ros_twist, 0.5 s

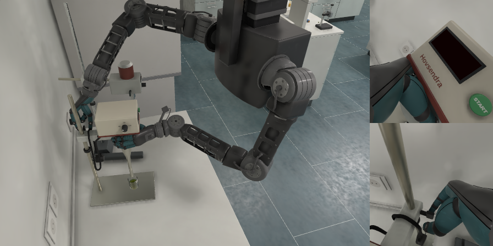R 619 -237 366, -1 46 -89, 92 -35 -19, 11, tips 15 28 125, 15 65 126, 6 44 75, -10 40 66. L 495 -142 371, 64 -76 -8, -77 -64 0, 96, tips 5 11 122, 17 -105 124, 2 -99 125, -14 -101 121. Base. Camera 669 747 1138, -35 -68 -64, -88 47 -1

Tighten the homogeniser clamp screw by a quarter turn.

right_twist: {linear: {x: 0.004, y: -0.001, z: 0.003}, angular: {x: 0.00, y: 0.00, z: 0.00}}
right_gripper: {position: 0.011}
right_thumb: {thumb_x: 0.000, thumb_y: 0.000, thumb_z: 0.000}
right_index: {index_x: 0.000, index_y: 0.000, index_z: 0.000}
right_middle: {middle_x: 0.000, middle_y: 0.000, middle_z: 0.000}
right_ring: {ring_x: 0.000, ring_y: 0.000, ring_z: 0.000}
left_twist: {linear: {x: 0.000, y: 0.000, z: 0.000}, angular: {x: 0.00, y: 0.00, z: 0.00}}
left_gripper: {position: 0.083}
left_thumb: {thumb_x: 0.000, thumb_y: 0.000, thumb_z: 0.000}
left_index: {index_x: 0.000, index_y: 0.000, index_z: 0.000}
left_middle: {middle_x: 0.000, middle_y: 0.000, middle_z: 0.000}
left_ring: {ring_x: 0.000, ring_y: 0.000, ring_z: 0.000}
cmd_vel: {linear: {x: 0.000, y: 0.000}, angular: {z: 0.000}}
